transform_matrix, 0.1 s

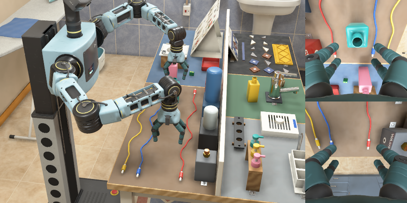R 495 -312 169, 0 0 -100, 100 0 0, 77, tips 19 -46 131, 19 48 131, -19 48 131, -19 -48 131. L 456 254 137, 1 0 -100, -100 0 -1, 68, tips 19 42 130, 19 -42 131, -19 -42 131, -19 42 131. Base. Camera 650 -1605 1136, -14 84 -53, 99 16 0
right matrix: 0.001 1.000 0.000 0.495 1.000 -0.001 0.003 -0.312 0.003 -0.001 -1.000 0.169; gripper: 0.077; thumb: 0.019 -0.046 0.131; index: 0.019 0.048 0.131; middle: -0.019 0.048 0.131; ring: -0.019 -0.048 0.131
left matrix: -0.001 -1.000 0.005 0.456 -1.000 0.001 -0.002 0.254 0.002 -0.005 -1.000 0.137; gripper: 0.068; thumb: 0.019 0.042 0.130; index: 0.019 -0.042 0.131; middle: -0.019 -0.042 0.131; ring: -0.019 0.042 0.131
base: 0.000 0.000 0.000

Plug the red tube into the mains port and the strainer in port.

right matrix: 0.000 1.000 0.002 0.510 1.000 0.000 0.002 -0.316 0.002 0.002 -1.000 0.121; gripper: 0.057; thumb: 0.019 -0.034 0.131; index: 0.019 0.037 0.131; middle: -0.019 0.036 0.131; ring: -0.019 -0.036 0.131
left matrix: 0.000 -1.000 0.000 0.489 -1.000 0.000 0.001 0.300 -0.001 0.000 -1.000 0.126; gripper: 0.044; thumb: 0.019 0.029 0.130; index: 0.019 -0.029 0.131; middle: -0.019 -0.029 0.131; ring: -0.019 0.030 0.131
